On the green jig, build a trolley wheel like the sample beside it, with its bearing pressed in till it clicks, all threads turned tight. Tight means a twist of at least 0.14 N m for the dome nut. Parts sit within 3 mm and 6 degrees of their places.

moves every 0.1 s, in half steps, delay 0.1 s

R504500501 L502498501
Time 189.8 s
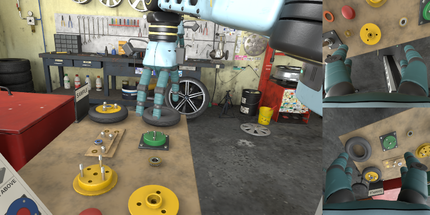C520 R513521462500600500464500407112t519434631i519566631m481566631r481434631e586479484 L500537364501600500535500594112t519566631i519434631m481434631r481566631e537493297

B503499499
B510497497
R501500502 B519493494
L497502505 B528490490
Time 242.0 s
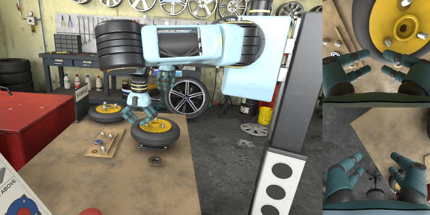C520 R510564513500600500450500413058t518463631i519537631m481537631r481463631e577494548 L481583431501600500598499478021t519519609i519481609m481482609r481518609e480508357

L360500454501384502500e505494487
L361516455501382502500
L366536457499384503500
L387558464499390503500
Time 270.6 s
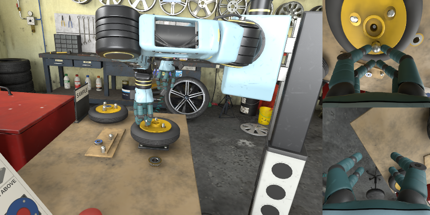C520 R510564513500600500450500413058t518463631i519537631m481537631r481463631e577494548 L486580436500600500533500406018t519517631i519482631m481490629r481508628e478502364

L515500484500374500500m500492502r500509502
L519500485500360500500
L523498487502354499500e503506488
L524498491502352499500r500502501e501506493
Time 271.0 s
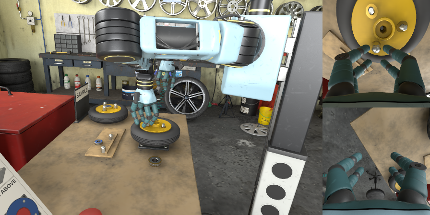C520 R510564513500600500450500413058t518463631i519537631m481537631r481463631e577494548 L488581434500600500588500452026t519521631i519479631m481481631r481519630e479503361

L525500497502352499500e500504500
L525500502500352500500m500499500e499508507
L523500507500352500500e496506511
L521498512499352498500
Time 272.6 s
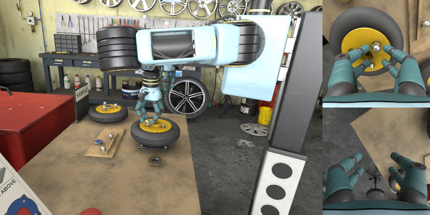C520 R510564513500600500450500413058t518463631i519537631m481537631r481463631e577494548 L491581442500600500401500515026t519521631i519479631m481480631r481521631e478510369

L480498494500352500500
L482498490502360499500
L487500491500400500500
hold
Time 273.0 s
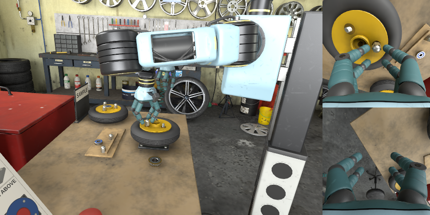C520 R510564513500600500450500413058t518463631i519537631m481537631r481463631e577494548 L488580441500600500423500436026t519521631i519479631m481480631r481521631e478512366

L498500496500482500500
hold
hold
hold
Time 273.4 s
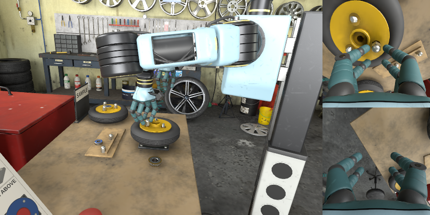C520 R510564513500600500450500413058t518463631i519537631m481537631r481463631e577494548 L487581441500600500433500426026t519521631i519479631m481480631r481521631e478512366

L504498498500502500500t500494500i500505500m500504500r500494500
L504498498500504500500
Lt500494500i500505500m500504500r500494500
L503500501501512502500i500504500m500504500e498492505
L509500505501548502500t500494498i500509497m500508498r500491497
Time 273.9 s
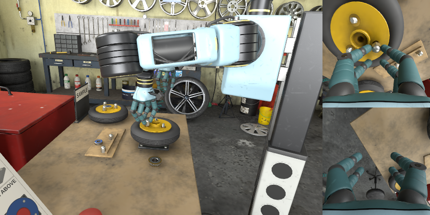C520 R510564513500600500450500413058t518463631i519537631m481537631r481463631e577494548 L487580441500600500432500427016t519515631i519484631m481483631r481515631e478512366

L514500507500592500500t500487494i500519491m500518492r500481491
L521500508500626500500t500484493i500523489m500520490r500479489
L524498504500642500500t500488495i500518492m500512495r500488494
L527498501500648500500t499490496i500515493m500506497r500494497e497490508
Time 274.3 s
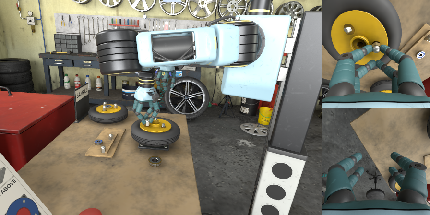C520 R510564513500600500450500413058t518463631i519537631m481537631r481463631e577494548 L489581442500600500408500462012t519514631i519486631m481493627r481505627e478511367

L526498495500650500500t499491496i500514494m500504498r500496498e498488505
L524498491501650502500t500492497i500512495e499486503
L522498486501648502500m500503498r500497498e500486496
L519498483500648500500m500504498r500496498
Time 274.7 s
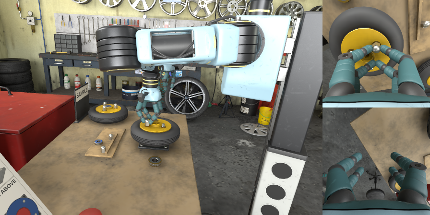C520 R510564513500600500450500413058t518463631i519537631m481537631r481463631e577494548 L493581441500600500417500556012t519514631i519486631m481492628r481505627e478509368

L515498480498648501500t500490496i500513494m500505498r500495498
L509498476498650501500i500515494m500506497r500494497
L506498475500650500500t499489496m500507497r500493497
L500498476500650500500e503484479
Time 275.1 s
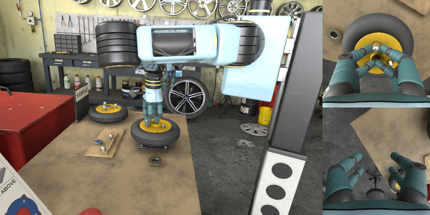C520 R510564513500600500450500413058t518463631i519537631m481537631r481463631e577494548 L495581439500600500479500598012t519514631i519486631m481492628r481505627e478508366

L496498476500648500500e504482480
L490498478501648502500
L487498482500648500500t500491497i500515494m500506498r500495498
L483498486500650500500
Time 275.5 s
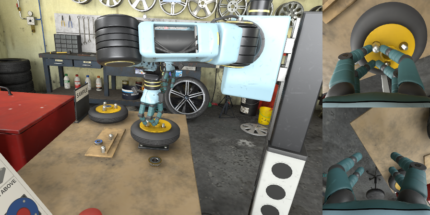C520 R510564513500600500450500413058t518463631i519537631m481537631r481463631e577494548 L494581435500600500562499579012t518514631i519486631m481493627r481505627e479505362

L480496489500650500500i500513494m500504498r500496498
Re497502499 L478498495501650502500t500493497i500512495m500503499r500497499e501488497
L478498501501650502500i500511496m500501499r500498499e499488503
L480498505501650502500t500494497i500510496r500499499e498490510
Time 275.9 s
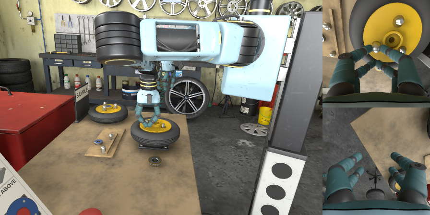C520 R510564513500600500450500413058t518463631i519537631m481537631r481463631e577494548 L490581433501600500600499491012t519514631i519486631m481492628r481505628e479503361

L481496511500648500500t500494498m500501500e496488515
L484496514500648500500i500511496m500503499r500498499
L488496517501642502500t500491496i500515493m500506497r500494497
L494498511501602502500t500490496m500507497
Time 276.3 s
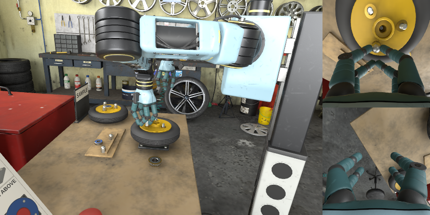C520 R510564513500600500450500413058t518463631i519537631m481537631r481463631e577494548 L487581435501600500557499418013t519514631i519485631m481492628r481506628e479502363

Lt500490496i500516493r500493497
L501496502500518500500t500490496
hold
hold
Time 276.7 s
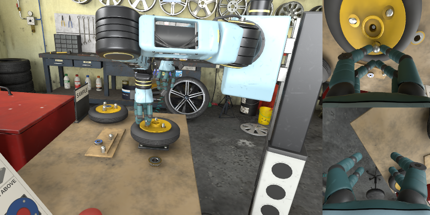C520 R510564513500600500450500413058t518463631i519537631m481537631r481463631e577494548 L486581436500600500527500404012t519514630i519486631m481493628r481505627e478502364

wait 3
L502494499t500491497i500515494r500495498
hold
hold
Li500514495m500504499r500495498
Lt499492497i500512495m500503499r500497499
Lm500502499r500498499
Lt500494498i500510496m500501500r500499500
Lt500497499i500505498r500499500
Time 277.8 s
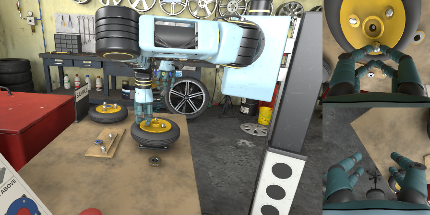C520 R510564513500600500450500413058t518463631i519537631m481537631r481463631e577494548 L486581437500600500527500404013t519514631i519485631m481492628r481505628e478502364

L502496499500498500500t501500500i500501500m500501500r500499500
L501496497t500502500i500498500m500498500r500502500
L501498497500496500500t500504500i500496500m500496500r500504500
L504498494500472500500t500506500i500494500m500493501r500509501
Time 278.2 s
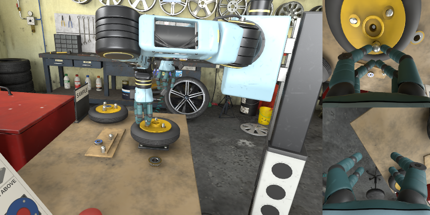C520 R510564513500600500450500413058t518463631i519537631m481537631r481463631e577494548 L486580436500600500527500404016t519516631i519484631m481491629r481507629e478502364

L508500488500428500500t500504500m500492502r500511502
L512500483500388500500i500498500m500493502r500510502
L516500482500366500500m500494502e504506485
L519498485502356499500m500496501r500504501e504500489
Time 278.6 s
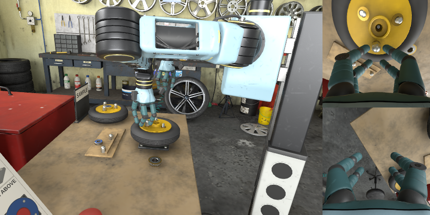C520 R510564513500600500450500413058t518463631i519537631m481537631r481463631e577494548 L487580434500600500573500431025t519521631i519479631m481482631r481518630e479503362

L524498489502354499500
L524498494500352500500
L526500499500352500500r500501500
L524500504500352500500
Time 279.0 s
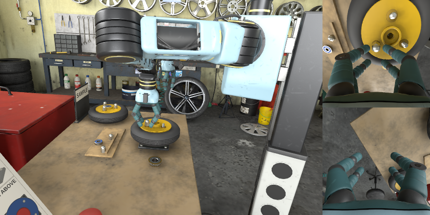C520 R510564513500600500450500413058t518463631i519537631m481537631r481463631e577494548 L491580433500600500600500500025t519521631i519479631m481480631r481520631e479503360

L524500509502352499500r500501500
L519500513502352499500e496510515
L518498516500352500500e494504520
L513498518500352500500e494504525
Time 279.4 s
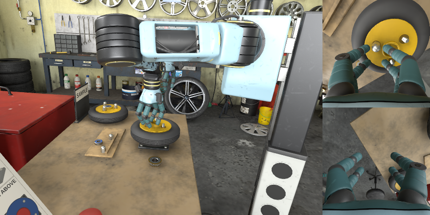C520 R510564513500600500450500413058t518463631i519537631m481537631r481463631e577494548 L494580435500600501564500577025t519521631i519479631m481480631r481520631e479505362

L508498523500352500500
L504500523502352499500
L499500522502352499500
L493500519502352499500
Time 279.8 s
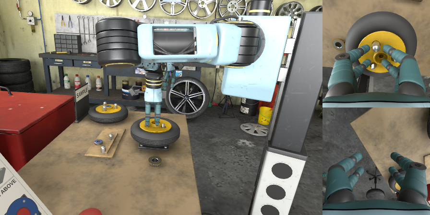C520 R510564513500600500450500413058t518463631i519537631m481537631r481463631e577494548 L495580439500600500483500599025t519521631i519479631m481480631r481520631e478507366

L489500518500352500500e497508517
L485498516500352500500e498506514
L481498511500352500500e499504512
L480498505500352500500
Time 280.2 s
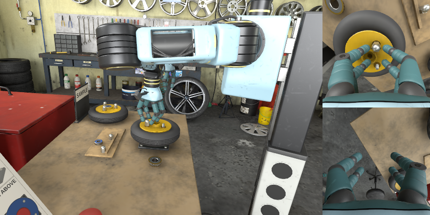C520 R510564513500600500450500413058t518463631i519537631m481537631r481463631e577494548 L493580442500600500413500550025t519521631i519479631m481480631r481520631e478509368

L478500501500352500500
L479500497502352499500
L479500492502352499500
L484498490500378500500
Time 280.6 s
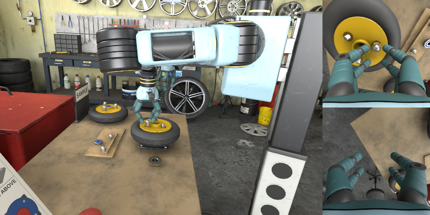C520 R510564513500600500450500413058t518463631i519537631m481537631r481463631e577494548 L489580442500600500406500466025t519521631i519479631m481480631r481520631e478510368

L491498491500424500500
hold
hold
hold
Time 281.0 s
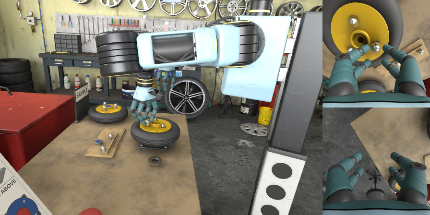C520 R510564513500600500450500413058t518463631i519537631m481537631r481463631e577494548 L487580441500600500430500429025t519521631i519479631m481480631r481520631e478512366

hold
hold
L502500499
L502502499
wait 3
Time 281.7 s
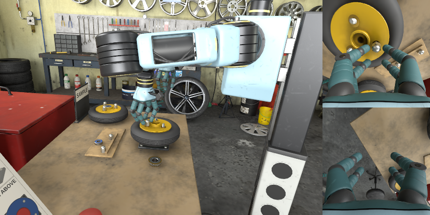C520 R510564513500600500450500413058t518463631i519537631m481537631r481463631e577494548 L487581441500600500430500429025t519521631i519479631m481480631r481520631e478512366

Lt500494500i500506500m500505500r500495500
L502500499500502500500
L502500499500504500500t500494500i500506500m500505500
L503500501500512500500t500499500i500502500m500501500r500499500e498492505
L508500503500548500500t500494497i500509496m500509496r500492497
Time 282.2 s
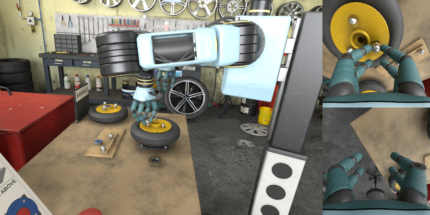C520 R510564513500600500450500413058t518463631i519537631m481537631r481463631e577494548 L487580441500600500428500430015t519515632i519484632m481485631r481516631e478512366

L514500507501590502500t499488495i500518492m500517493r500483493
L520500506501626502500t499485493i500522489m500521490r500480490
L524498504500640500500i500522489r500484492
L526498499498646501500t500486494i500522490m500512494r500488494e497488512
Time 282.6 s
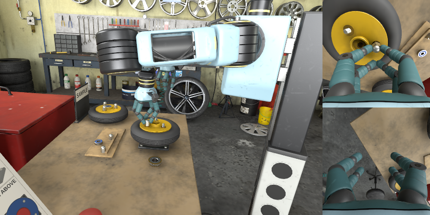C520 R510564513500600500450500413058t518463631i519537631m481537631r481463631e577494548 L489581442500600500406500465012t518514630i519486631m481495627r481506627e478511368

L526496495498648501500i500521491m500511495r500489495e497486503
L524496491500648500500m500510495r500490495e499486503
L522496486500648500500t500487495i500520491e500486496
L518498481500648500500t500488495i500519492m500509496r500491496
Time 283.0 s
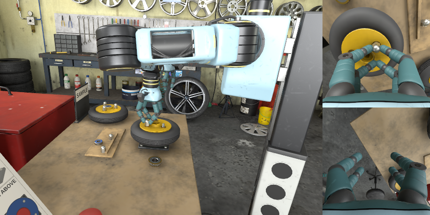C520 R510564513500600500450500413058t518463631i519537631m481537631r481463631e577494548 L493581442500600500413500549012t519514630i519486631m481495627r481506627e478509368

L514498478500648500500i500518492m500508496r500492496
L509498476500648500500t500489496i500516493m500507497r500493497
L504498476500648500500m500506497r500494497
L500498476501648502500t500490497i499515494m500505498r500495498e504484480
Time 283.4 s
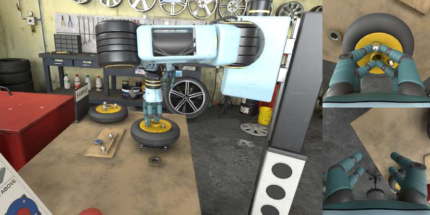C520 R510564513500600500450500413058t518463631i519537631m481537631r481463631e577495548 L495581439500600500481500598012t519514630i519486631m481495628r481507627e478507366

L496498476501648502500i499514494
L490498478501648502500t500491496m500504498r500496498
L487498482498648501500t500492497i499512495m500502499r500497499
L483498486498648501500t500493498i499510496m500501500r500499500
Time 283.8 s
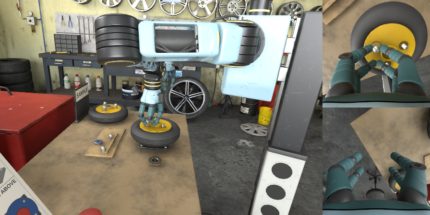C520 R510564513500600500450500413058t518463631i519537631m481537631r481463631e577494548 L494581435500600501563499577012t519514631i519486631m481495628r481507628e479505362

L481496491500648500500t500494498i499510496m500501500
Re497500499 L479498497500648500500i499510496r500499500e501486497
L478498501500648500500t500495498i499509497m500499500r500501500e498484505
L480498505501648502500i499508497
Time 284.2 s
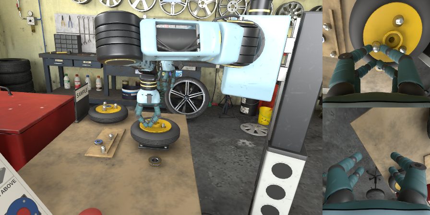C520 R510564513500600500450500413058t518463631i519537631m481537631r481463631e577494548 L490581433501600500600499491013t519514631i519485631m481494628r481508628e479503361

L481498511501648502500t500496499i499507498m500498501r500502501
L484498514501648502500i499508497m500499500r500501500
L488498517500640500500t500495498i499509497m500501500r500499500
L495498513500600500500i499509497m500501500r500499500
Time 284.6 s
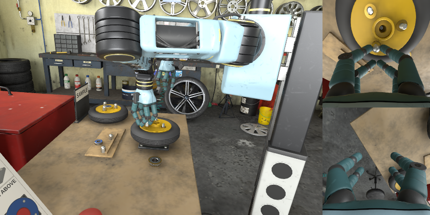C520 R510564513500600500450500413058t518463631i519537631m481537631r481463631e577494548 L487581435500600500566500425013t519514631i519485631m481492629r481509629e479502362

L499498507500554500500i499508497m500499500r500499500
Li499508497m500499500r500501500
Lt500496499i499508497
Lt500495499i499509497m500501500r500500499
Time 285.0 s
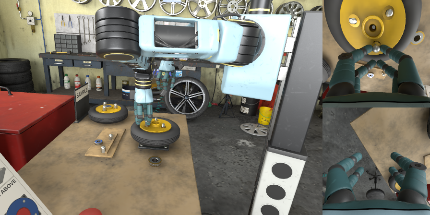C520 R510564513500600500450500413058t518463631i519537631m481537631r481463631e577494548 L486581436500600500527499404013t519514631i519485631m481492629r481508629e478502364

Lt500494498i499510496m500502499r500498499
Lt500497499i500505499m500501500r500499500
L501498497500498500500t500500499i500499500m500499500r500500501
Lt500502500i500498500m500497501r500503501
L502498499500496500500t500504500i500496500m500495501r500505501
L505498496500472500500t500506500i500495500m500491501r500508501
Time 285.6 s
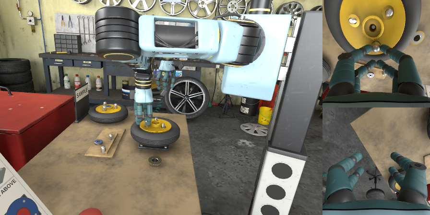C520 R510564513500600500450500413058t518463631i519537631m481537631r481463631e577494548 L486581436500600500527500404016t519515631i519483632m481492629r481509629e478502364

L508498488500428500500t500504500m500491501r500508501e503498492
L512498483500388500500i500498499m500492501r500507501e503498488
L516498482500364500500m500495501r500505501
L519498485500356500500t499500500m500497501
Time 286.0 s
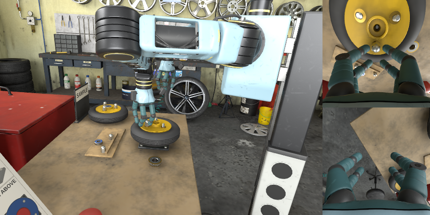C520 R510564513500600500450500413058t518463631i519537631m481537631r481463631e577494548 L487580435500600500565500424025t519520631i519479631m481482630r481518630e479502362

L521500488500354500500
L524500494500352500500
L526500499500352500500m500499500e498508501
L524500504500352500500e497506508
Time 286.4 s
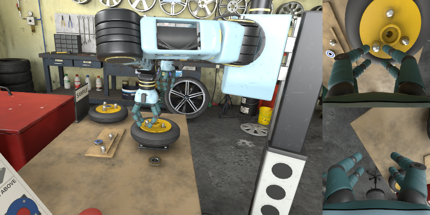C520 R510564513500600500450500413058t518463631i519537631m481537631r481463631e577494548 L490580433500600500599500489025t518520631i519479631m481480631r481520631e479503360

L524500509500352500500e496504511
L519498513500352500500e496508520
L516498517500352500500e495512518
L514500520500352500500e494512520
